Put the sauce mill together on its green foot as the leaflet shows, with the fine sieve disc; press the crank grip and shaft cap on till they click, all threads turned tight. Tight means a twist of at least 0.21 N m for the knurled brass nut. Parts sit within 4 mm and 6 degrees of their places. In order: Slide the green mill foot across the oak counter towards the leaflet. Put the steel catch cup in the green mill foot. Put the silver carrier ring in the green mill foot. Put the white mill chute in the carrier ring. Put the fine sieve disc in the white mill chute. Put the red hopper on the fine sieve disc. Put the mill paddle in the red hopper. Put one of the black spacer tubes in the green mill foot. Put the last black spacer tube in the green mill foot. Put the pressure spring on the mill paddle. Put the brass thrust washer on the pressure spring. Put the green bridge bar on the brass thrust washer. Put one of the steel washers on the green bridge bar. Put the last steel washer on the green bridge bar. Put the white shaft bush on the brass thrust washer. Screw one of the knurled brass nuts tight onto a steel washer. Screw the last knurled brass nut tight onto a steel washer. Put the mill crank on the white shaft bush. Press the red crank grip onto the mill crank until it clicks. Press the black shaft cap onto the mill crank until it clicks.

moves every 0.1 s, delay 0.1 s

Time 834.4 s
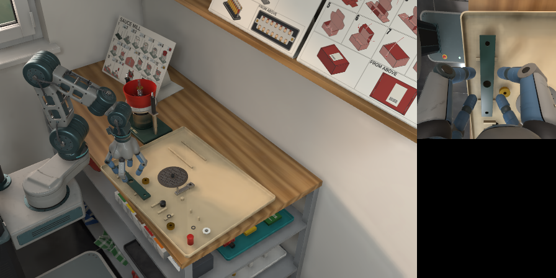C539 R425798575500600500600501492062t500459657i541500658m500541658r459500658e365694583

R499516501
R499519501
R499517501
R500513501
R500509500
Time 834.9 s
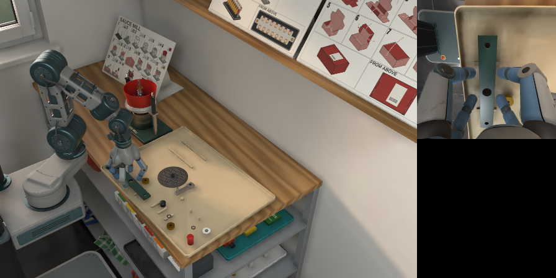C539 R425806575499600500600501492062t500459657i541500658m500541658r459500658e371693583

R500505500
hold
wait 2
Rt500505500i494500500m500494500r506500500
hold
Rt500505500m500494500
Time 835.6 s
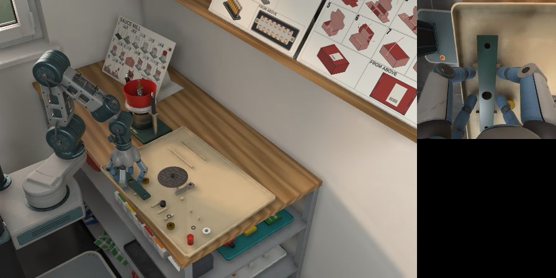C539 R425808575500600500600501492061t500460657i540500658m500540658r460500658e374693583

Rt500505500i494500500m500494500r506500500
Rt500505500i499500500m500499500r506500500
Rt500505500m500499499
Rt500503499i493500498m500492498r506500498
Rt500508496i483500493m500482493r514500494
Rt500513494i474500489m500474489r522500490
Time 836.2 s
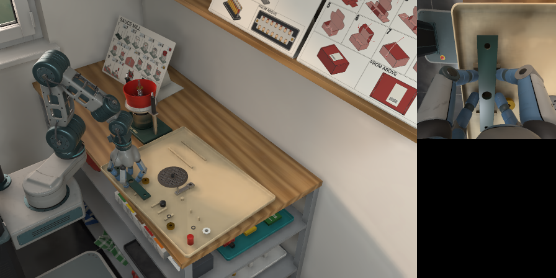C539 R425808575500600500600501492049t500468658i536500658m500535658r467500658e374693583

Rt500514494m500474489r522500490
Rm500476490
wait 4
R500498500
hold
hold
hold
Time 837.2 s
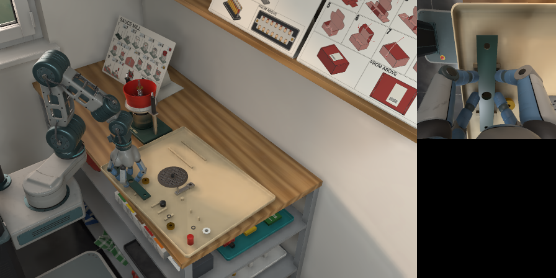C539 R425808575499600500600501492045t500469656i533500657m500532657r469500657e373693583

R500494499
R500488499
R500479500
R500468501
R500456501e472500508
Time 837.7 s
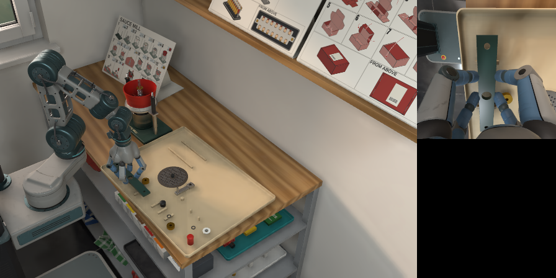C539 R425801575499600500600501492045t500469656i533500657m500532657r469500657e369693584

R500447503e472500508
R499447513
R500451525
R500460538
R498469547
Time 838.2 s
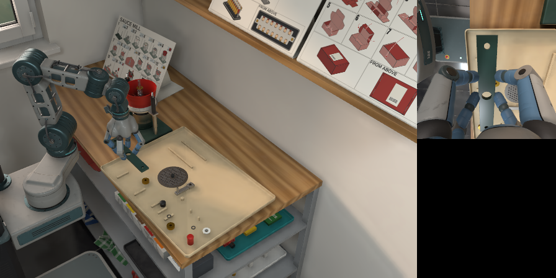C539 R425776583500600500600500492045t500469656i533500657m500532657r469500657e356694586

R498476551t500512495i477501491m501476490r522501490
R498478553
R498479554i477501491m501476490r522501490
R498479554i477501490m501476489r522501490
R499479554i477501490m501476489r522501490
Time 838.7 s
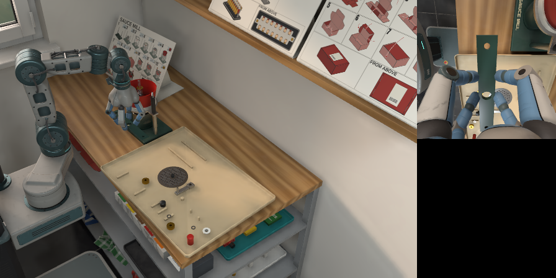C539 R424763610499600500600501492045t500469656i533500657m500532657r469500657e356693585

R499479554i477501490m501476489r522501490
R499480554i477501490m501476489r522501490
R499480554i477501491m501476490r522501490e519505523
R499480554i477501491m501476490r522501490
R498480554i477502490m501476489r522502490
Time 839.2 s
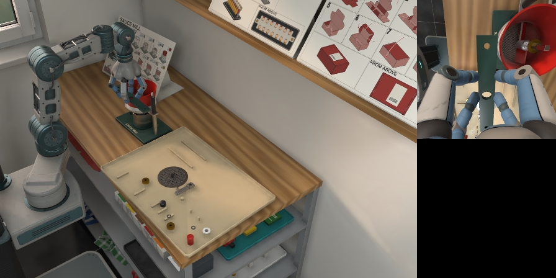C539 R423752638499600500600501492045t500469656i533500657m500532657r469500657e366694593

R499482553i477502490m501476489r522502490
R498484549i477502490m501476489r522502490
R498491537i477502490m501476489r522502490
R499500524i477502490m502476489r522502490
R500507511i477502490m502476490r522502490
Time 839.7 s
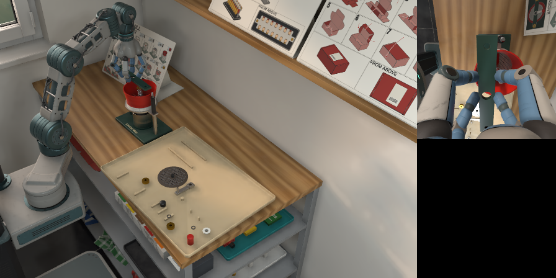C539 R422745662499600499600501492045t500469656i533500657m500532657r469500657e377699608

R500509504i477502490m502476490r522502490
R500506500i477502490m502476490r522502490
Ri477502490m502476490r522502490
R500500499i477502490m502476490r522502490
Ri477502490m502476490r522502490
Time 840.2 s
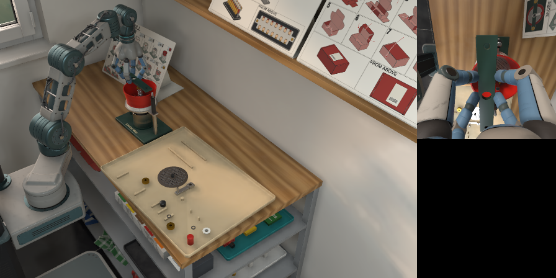C539 R422748664499600500600501492045t500469656i533500657m500532657r469500657e377700610

Rt500512496i477502491m502476490r522502490
R501498500500500499500i477502491m502476490r522502490
R505499503i477502490m502476490r522502490
R509500507i477502490m502476489r522502490
R511501509499500499500i477502490m502476489r522502490
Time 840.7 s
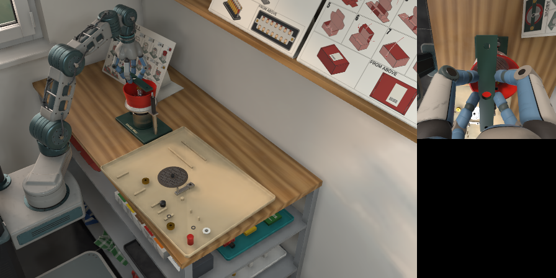C539 R423748665500600500600500492045t500469656i533500657m500532657r469500657e378700610

R509501509i477502490m502476489r522502490
R506503505i477502491m502476490r522502490
R503506503i477502491m502476490r522502490
R501507501i477502490m502476490r522502490
R500507500i477502490m502476490r522502490
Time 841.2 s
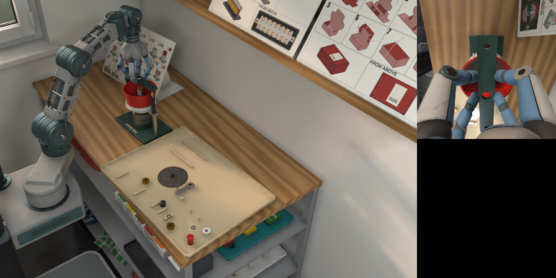C539 R427751668501600499600499492045t500469656i533500657m500532657r469500657e383703613

R500506499i477502490m502476490r522502490
R500506499i477502490m502476490r522502490
R500505499i477502490m502476490r522502490
R500504500i477502490m502476490r522502490
R500508500i477503490m502476490r522503490
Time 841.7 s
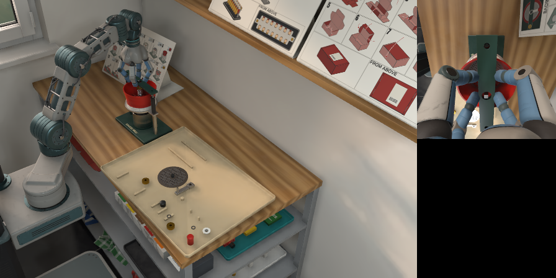C539 R427755668501600500600499492045t500469656i533500657m500532657r469500657e382703613

R499512499i477503490m502476490r522503490
R500511499i477503490m502476490r522503490
R500507500i477503490m502476490r522503490
Ri477503490m502476490r522503490
Ri477503490m502476490r522503490
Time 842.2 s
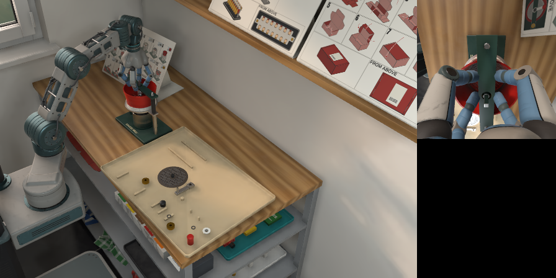C539 R427760668501600500600499492045t500469656i533500657m500532657r469500657e381706614

Ri477503490m502476490r522503490
Ri477503490m502476490r522503490
R500500499t500509497i482502493m502481493r517502493
Rt500503499i494501498m501494498r506501498
Rt500499500i501500500m500501500r499500500
R500499500500500500500t500497500i503500500m500503500r497500500
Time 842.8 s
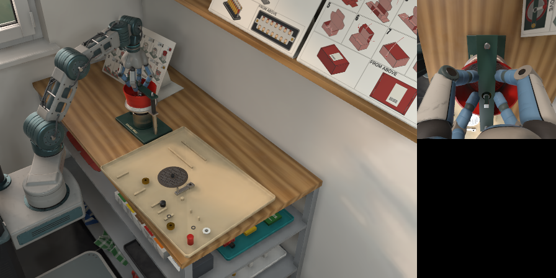C539 R427760668501600500600499492046t500468657i533500657m500533658r468500657e381706614

Rt500497500i503500500m500503500r497500500
hold
hold
Rt500499500
hold
Rt500500499
Rt500501500
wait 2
R500493500
R500485500
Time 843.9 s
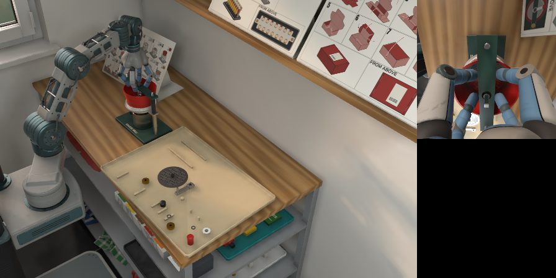C539 R427760668501600500600499492053t500465657i537500658m500537658r465500657e381706614

R500481499
R500481499t500498501m500501500r498500500
R500481500
R500480501
R500480500t500499500
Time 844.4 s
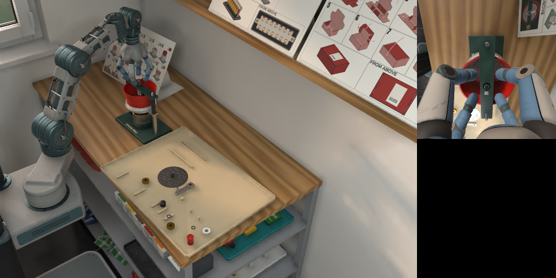C539 R426751668501600500600499492054t500464657i537500658m500537658r464500657e383703613

R500482500t500499500
R501489500
Ri501500500
hold
hold
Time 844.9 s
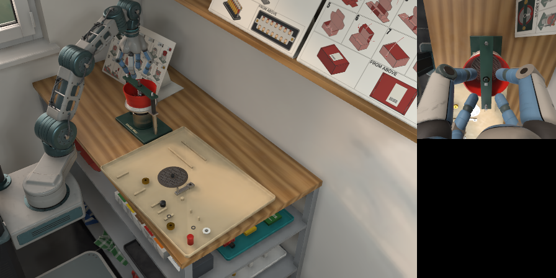C539 R427744668501600500600499492056t500463658i537500658m500538658r463500657e385703614

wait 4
Rt500503501i499500501m500499500r500500501
Rt500518502i496500503m500496504r504500503
Rt500540498i492500509m500493508r508500509
Rt500557486i490500509m500490509r510500509
Rt500549482i491500506m500491506r509500506
hold
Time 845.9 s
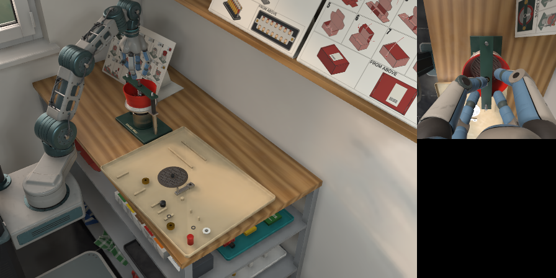C539 R427744668501600500600499492015t500499657i533500665m500533665r468500665e385703614

Ri495500500m500497500r505500500
Rt500502499i496500499m500494498r504500499
Rt500498501i488500491m500490492r512500492
Rt500489506i494500479m500487479r506500479
Rt500484508i498500468m500490462r502500468
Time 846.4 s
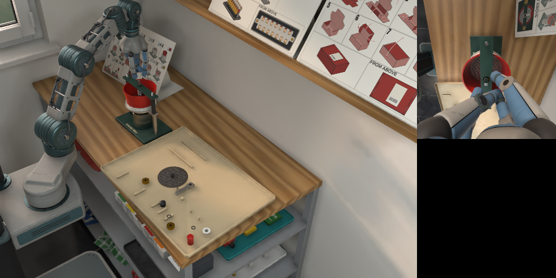C539 R427744668501600500600499492000t500521649i522500666m500531667r478500666e385703614

Rt500483508i502500465m500493464r498500465
Rt500486507i504500475m500492472r496500478
Rt500495502m500498485
Rt500495501i502500494m500500493r496500497
Rr498500496
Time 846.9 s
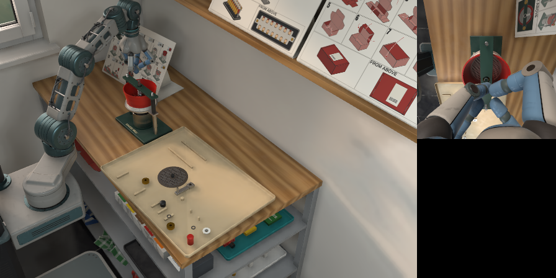C539 R427744668501600500600499492000t500503657i520500627m500521629r481500629e385703614

R502500494t500497501r499500496
R507499484500501500500t500500501m500500499
R512502471501502501500
R517509460501503501500
R520514453500503501500
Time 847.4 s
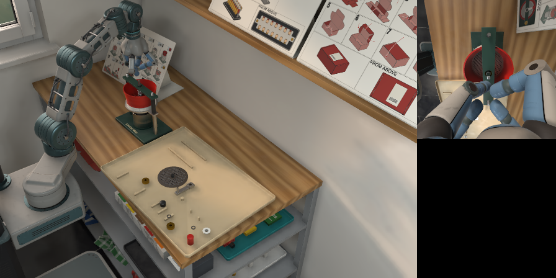C539 R429744662501600500600499491002t500500658i520500624m500521625r479500625e384701610

R521516451500503500500
R521517452500503500500e491497485
R520518452500503500500e491505497
R520520452499503499500e494511499
R520522449499503499500
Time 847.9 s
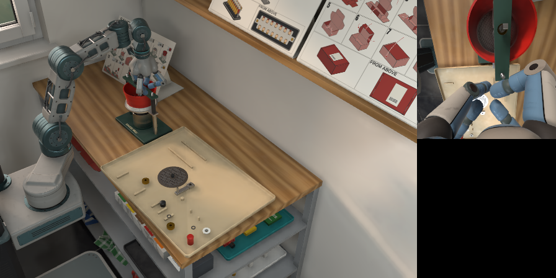C539 R440752637499600502599501485002t500500658i520500624m500521624r479500625e379699601

R521522448499503499500
R521521450499503500500
R521520451499503500500
R521519451499504499500
R520518451499504499500
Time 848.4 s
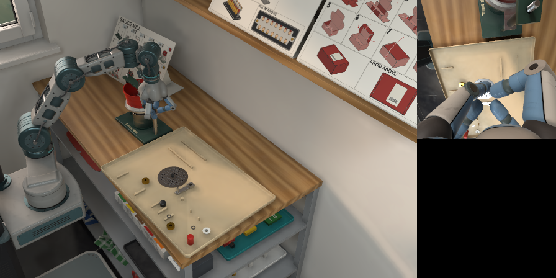C539 R451762611499600502598501480002t500500658i520500624m500521624r479500625e383708596

R520518451499503500500
R521519451499503500500
R521518451499503500500
R521518451500503499500
R521518451500503499500
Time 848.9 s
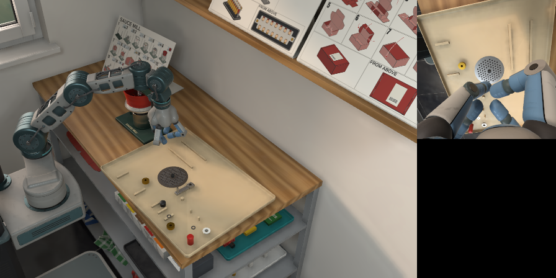C539 R462771584500600501597501474002t500500658i520500624m500521624r479500625e392716587

R520518451499503500500
R521517451499503500500
R521517452500504500500
R521517451500504499500
R521517451500503499500
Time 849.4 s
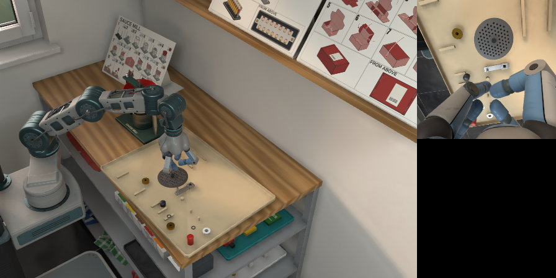C539 R473781558499600501595501469002t500500658i520500624m500521624r479500625e405725576

R521517451500503500500
R521518451500503500500
R520518451500503499500
R519517454499503499500
R518518459499503499500
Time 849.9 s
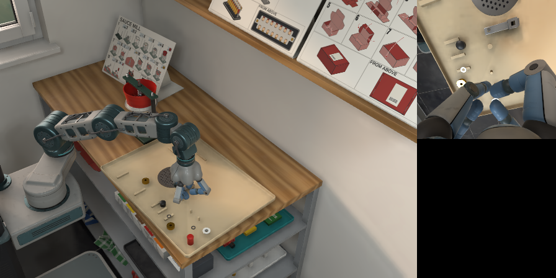C539 R484790532499600501593501463002t500500658i520500624m500521624r479500625e421734563

R513518470
R506518486
R501513498
hold
hold
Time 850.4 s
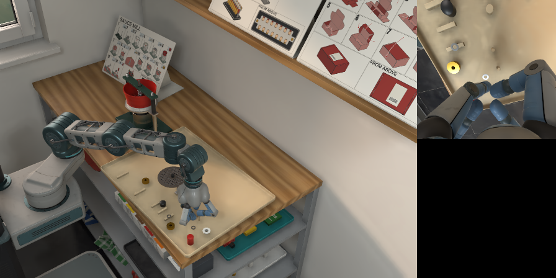C539 R489799520500600500592500461002t500500658i520500624m500521624r479500625e428743555

R500500500
hold
R500503500
R500509499
R500514499
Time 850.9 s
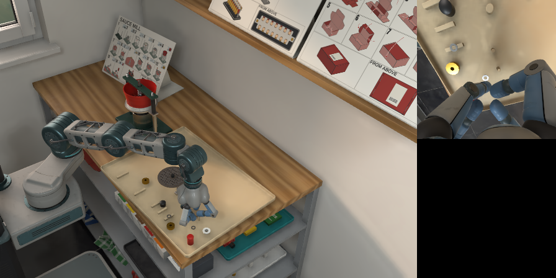C539 R489800520500600500592500461002t500500658i520500624m500521624r479500625e428744555

R500515498
R499513498501501500500
R499510499
R500508500500500500500
R500506500
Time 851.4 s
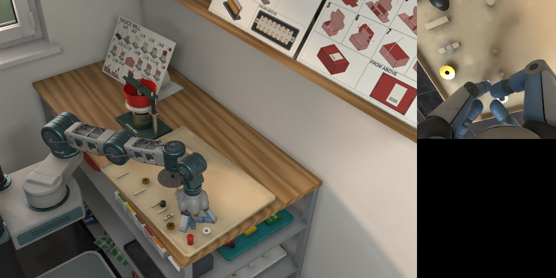C539 R489807519500600501592500460002t500500658i520500624m500521624r479500625e428752555

R500505500
Rt500498500
hold
hold
R496502497
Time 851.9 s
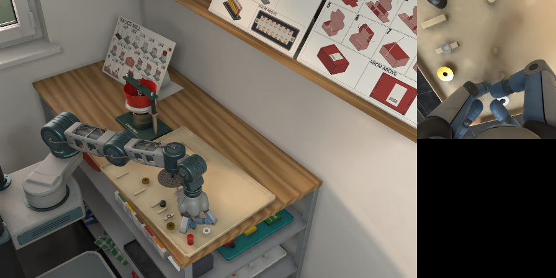C539 R489808519500600501592500461001t500502657i520500624m500521624r479500625e428754555

R492502494
R490502492
R491502493t500497502
R494502495
R497501498t500496502
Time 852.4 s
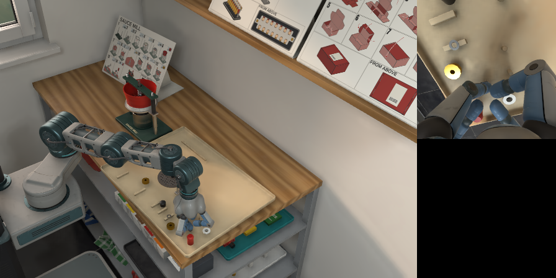C539 R486808516501600501592500461000t500502656i520500624m500521624r479500625e426754554

R499499500t500496503
R500496500t500496503
R500491500t500497502
R500487500t500500499
R500484501t500502498
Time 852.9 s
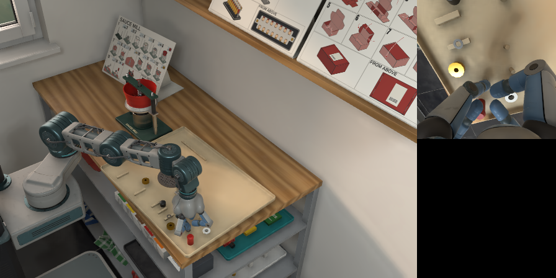C539 R485806516500600501592500460005t500497659i520500624m500521624r479500625e425752553

R500484500
R500490500
Rt500501500
hold
hold
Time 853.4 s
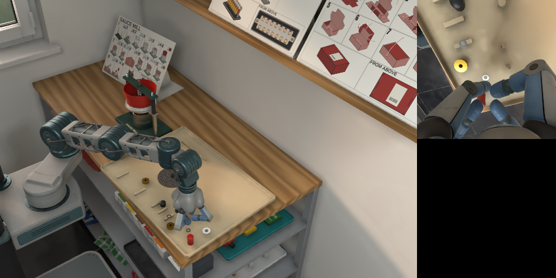C539 R485800516500600501592500461002t500500658i520500624m500521624r479500625e425746553

Rt500496502i504500505m500502504r497500505
Rt500473509i524500524m500515521r476500524
Rt500443509i561500532m500542534r435500530
Rt500424501i591500514m500560530r414500517
Rt500435493i579500497m500555516r420500494
Ri551500483r452500485
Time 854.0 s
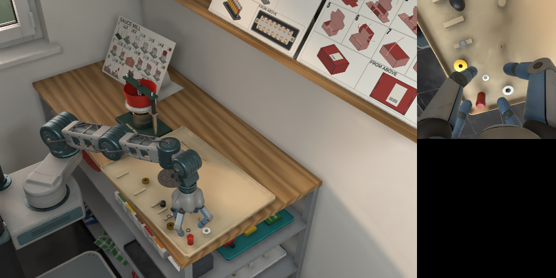C539 R485801516500600501592500461087t500449668i570500657m500554656r428500657e425746553

Rt500481493i522500486m500520497r479500487
Ri510500491r491500492
Rm500505498r494500495
R499498501t500511499m500490499
R497494502500501500500t500512500
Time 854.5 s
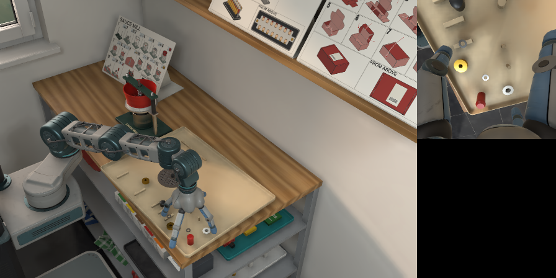C539 R485800516500600501592500461161t500407657i623500639m500593658r378500640e425746553

R491492507500504500500t500511500m500489500
R482495514500508500500t500511500m500489500
R476499519500510501500t500512500m500489500
R473501520500511501500t500511500m500489500
R474502519500511501500t500511500m500489500
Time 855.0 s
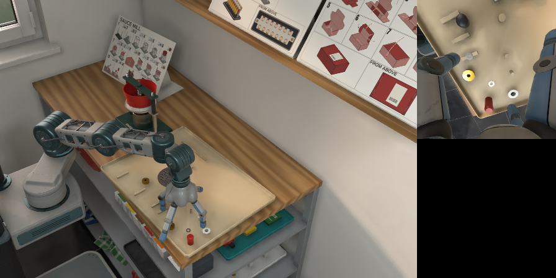C539 R479798521500600501588500452132t500426658i624500638m500576658r376500638e418743557

R476502518500511500500t500511500m500489500
R481505515500508501500t500511500m500489500
R488510510500505501500t500511500m500489500
R495512505t500512500m500489500
R498511501t500512500m500488500
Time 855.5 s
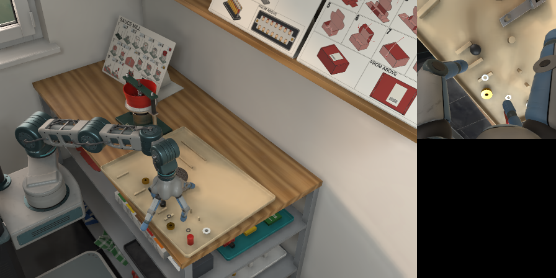C539 R468801530500600501578500438099t500442658i624500638m500561658r376500638e406745562

R499507500t500512491m500488500
R500503500t500513479m500488491
Rt500513472m500487481
Rt500511478m500488474
Rt500510488m500488476
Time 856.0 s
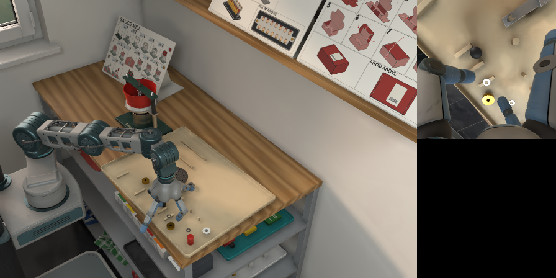C539 R467804530500600501578501438060t500463639i624500638m500542651r376500638e406748562

Rt500509496m500489485
Rt500505499m500490493
Rt500501499m500501499
Rt500505497i498500502m500495495r503500503
Rt500505500i500500499m500494499r501500500
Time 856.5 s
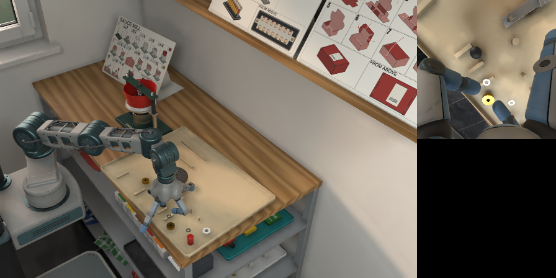C539 R467804530500600501578501438034t500474627i624500638m500528628r376500638e406748562

R500502500500501500500t500504501m500488500
R501504500t500503502i501500499
R501506500499500500500t500504501m500496501r499500499
R500509500t500501500m500500499
R499512500t500501500m500499500
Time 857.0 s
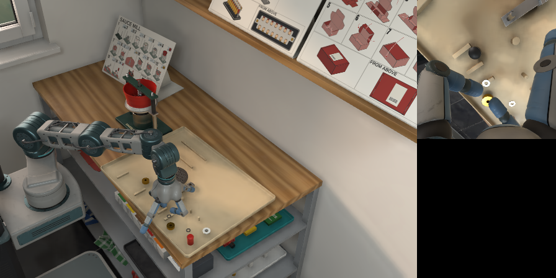C539 R467805530500600500578500437019t500480628i624500638m500518628r376500639e406749562

R500514499t500501499i499500501m500498499
R501515500t500503498i497500503m500495497r502500502
R500514501t500503497i493500506m500494496r506500506
R500511501t500501501i501500499m500500501r500500499
R500508500
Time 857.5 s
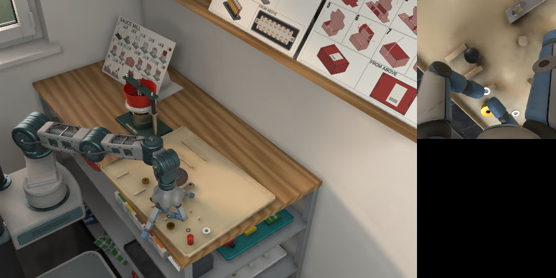C539 R467812530500600500578500437012t500483626i622500640m500515625r378500640e406756562

Ri502500498
Ri502500498
hold
hold
Rt500505500i499500501m500495500
hold
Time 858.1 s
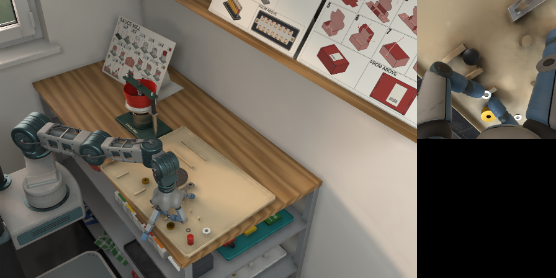C539 R467814530500600500578500437014t500483628i625500637m500516627r376500638e406759561

Rt500505500m500495500
R500501500t500500499m500500499
Rt500501499i498500502m500498498r501500501
Rt500501498i494500506m500497497r503500503
Rr505500505
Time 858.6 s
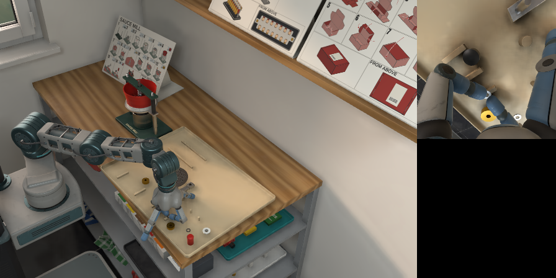C539 R467814530500600500578500437007t500487627i625500637m500513627r376500638e406758562

Rt500502499r506500505
Ri493500506r505500504
Ri493500506
Rr505500503
R500501499t500502498r505500504
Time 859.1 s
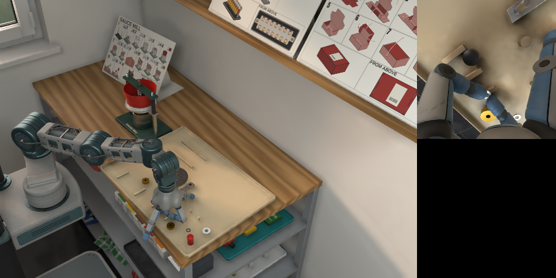C539 R467814530501600501578500437006t500488628i623500639m500512627r383500644e406759562

R500496499r506500504
R499492499
R499490500i493500505
R500487500
R501481500i495500503r501500501
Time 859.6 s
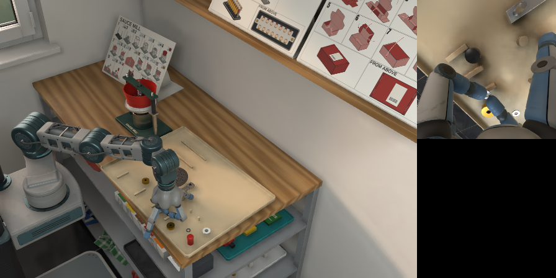C539 R467811530500600500578500437006t500488627i617500644m500513627r390500649e405755562

R499475505i494500504
R496469521
R493468536500499500500
R491472545500498500500
R490477548500498501500
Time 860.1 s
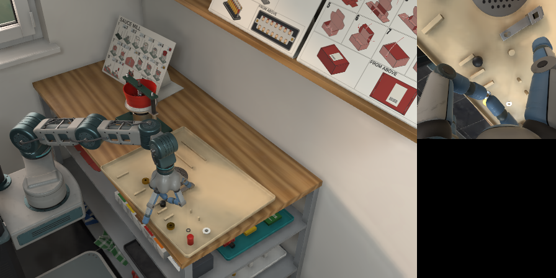C539 R466798538500600500578500438006t500488627i610500649m500513627r391500650e402742566

R491479550500498501500
R491479551500498501500
R490479550500497501500
R490479549
R490480550501498500500
